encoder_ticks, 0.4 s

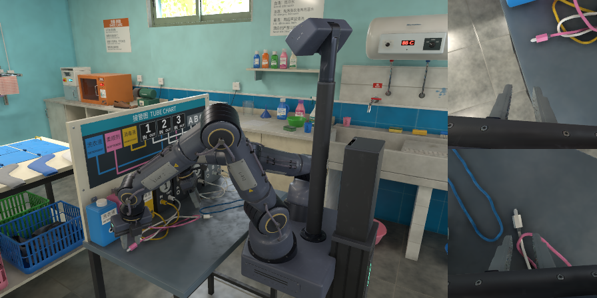R joints -66 88 -80 70 55 97 150, 443 51 81, -28 -17 -94, -50 87 0, 30. L joints 54 13 21 106 -6 40 -56, 417 426 116, 32 -13 -94, -38 -93 0, 30. Torso joints 515. Base. Camera -293 976 691, 52 -80 -31, -84 -54 -1
1295,3051,1138,2841,2672,3156,3760,30,2658,2201,2288,3252,1978,2498,1416,30,515,0,0,2048

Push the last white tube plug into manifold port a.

1291,3053,1141,2851,2672,3146,3752,30,2658,2201,2288,3252,1978,2498,1416,30,515,0,0,2048
